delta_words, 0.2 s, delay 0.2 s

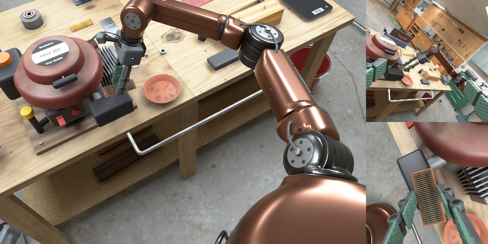R -226 818 687, -35 93 -12, -35 -1 94, 43. L -323 508 137, 17 9 98, 90 -43 -12, 138. Camera 1008, -1 84 55, 100 2 0

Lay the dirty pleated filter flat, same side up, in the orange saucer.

R right 86 down 24 away 60 cw 21 close 4 L right 0 tipaway 0
